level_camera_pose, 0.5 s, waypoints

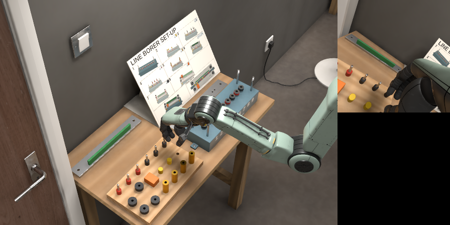R 15 1290 1070, 1 100 1, -72 0 69, 22, tips 19 35 149, 30 76 150, 9 77 150, -13 48 80. Base. Camera 1426, 0 73 68, 100 0 0
R504823517501600501428500569022t500500500i500500500m500500500r500500500 B500500500

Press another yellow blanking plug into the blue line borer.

R499844513500600501428500569022
